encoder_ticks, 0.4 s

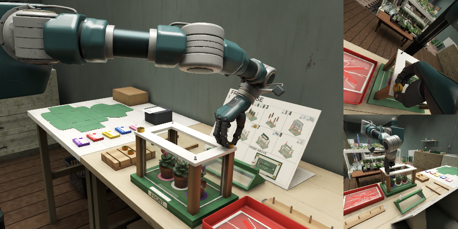R joints 87 40 -108 54 -63 106 27, 533 -316 212, 0 0 -100, -97 25 0, 16, tips 14 30 124, 25 61 125, 7 62 125, -10 43 56, -22 41 51. Torso joints 864. Base. Camera -140 -849 565, 61 73 -30, 77 -64 1
3038,2507,816,2665,1327,3250,2354,16,14,30,124,25,61,125,7,62,125,-10,43,56,-22,41,51,864,0,0,2048

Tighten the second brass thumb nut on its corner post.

3028,2559,849,2691,1397,3190,2531,2,21,56,115,22,50,121,6,53,121,-10,43,55,-21,41,52,864,0,0,2048
